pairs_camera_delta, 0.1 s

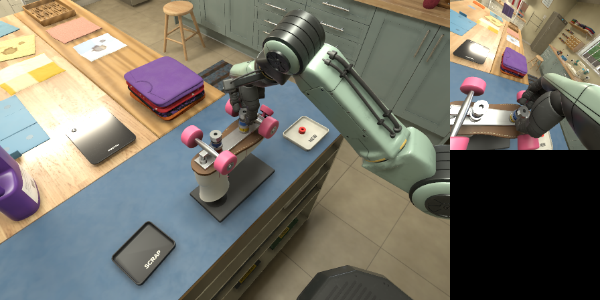R 47 -90 648, 3 65 76, -32 -72 62, 32, tips 20 31 148, 31 81 150, 8 82 150, -13 48 80. Camera 704, -3 -64 -76

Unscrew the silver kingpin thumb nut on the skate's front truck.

position x=-1 y=+1 z=+0 rotation rx=+0.6 ry=+12.9 rz=+15.3 grip=-1 thumb thumb_x=+0 thumb_y=+0 thumb_z=+0 index index_x=+0 index_y=-1 index_z=+0 middle middle_x=+0 middle_y=-1 middle_z=+0 ring ring_x=+0 ring_y=+0 ring_z=-1
